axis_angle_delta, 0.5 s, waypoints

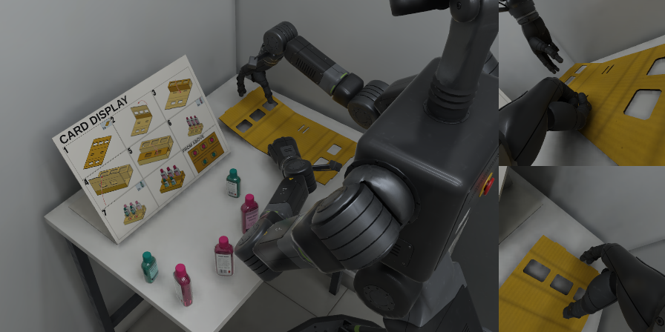R 586 -318 85, -19 1 -98, 98 -2 -19, 90, tips 15 -4 125, 24 98 126, 6 102 125, -10 40 66, -22 39 60. L 419 -233 -8, 36 -34 -87, -68 54 -49, 0, tips 34 -68 98, 21 -42 63, 6 -41 64, -10 -37 58, -22 -37 55. Base. Camera -162 697 1074, 42 -56 -71, -79 -61 0

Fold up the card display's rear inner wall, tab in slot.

right position: 1.9 -1.2 -1.0; gripper: 7.9; thumb: 0.0 0.4 -0.1; index: 0.0 -0.6 0.0; middle: 0.0 -0.9 0.0; ring: -0.1 0.0 0.0; little: 0.1 0.0 0.0
left position: 0.0 0.4 -1.7; rotation: 0.90 -0.34 0.29 1.6; thumb: 0.0 1.4 1.1; index: 0.0 0.0 0.0; middle: 0.0 0.0 0.0; ring: 0.0 0.1 0.1; little: 0.0 0.0 -0.1
base: 0.0 0.0 0.0
